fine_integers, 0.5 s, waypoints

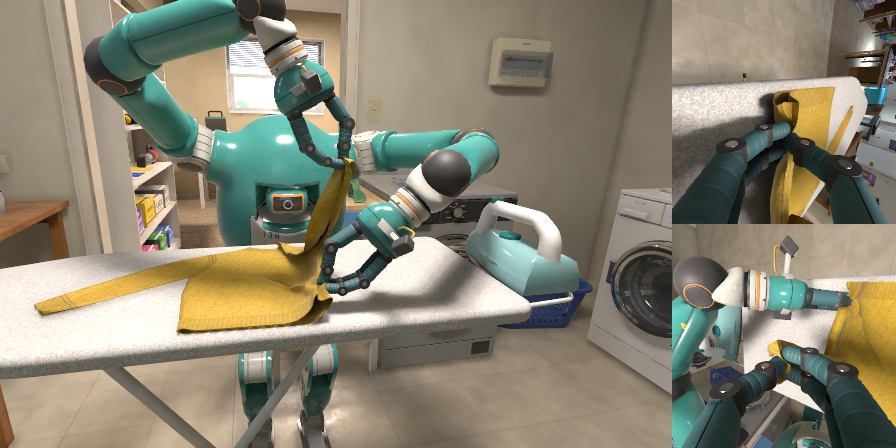R 534 42 1103, 2 49 -87, 10 -87 -48, 0, tips 0 -5 146, 12 6 147, -12 6 147. L 604 16 926, -4 -72 -69, -4 -69 73, 0, tips 0 7 145, 12 -2 147, -12 -5 147. Camera 1115 -94 1165, -94 22 -28, 22 98 2
53392,4217,110268,-26281,-1312,-613,0,0,-533,14637,1151,647,14699,-1152,650,14725,60395,1561,92585,23290,-707,-254,0,0,664,14549,1152,-214,14720,-1152,-488,14709

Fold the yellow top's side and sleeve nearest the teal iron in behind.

54324,5709,109184,-25897,-538,-423,0,0,2424,12693,1152,-1597,13442,-1151,-1613,13468,60435,1767,92507,22543,-668,-305,56,0,-2056,12876,1151,2069,13394,-1151,1742,13424
